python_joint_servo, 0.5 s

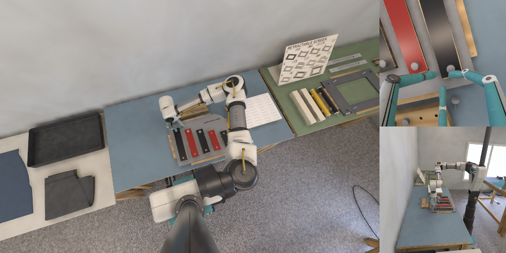R joints 87 26 -115 112 83 -74 45, 452 -66 53, -12 -12 -99, 74 65 -17, 28, tips 0 -20 200, 18 10 199, -18 10 200. Torso joints 499. Base. Camera 31 -21 1138, 34 -11 -93, -30 -95 0
arm.servo_j([1.518, 0.461, -2.010, 1.947, 1.456, -1.291, 0.785])
arm.gripper.move(0.028)
arm.move_thumb(0.000, -0.020, 0.200)
arm.move_index(0.018, 0.010, 0.199)
arm.move_middle(-0.018, 0.010, 0.200)
torso.move(0.499)
base.move(0.000, 0.000, 0.000)

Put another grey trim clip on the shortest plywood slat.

arm.servo_j([1.549, 0.709, -2.027, 1.907, 1.402, -1.193, 0.762])
arm.gripper.move(0.030)
arm.move_thumb(0.000, -0.022, 0.200)
arm.move_index(0.019, 0.011, 0.199)
arm.move_middle(-0.019, 0.011, 0.199)
torso.move(0.497)
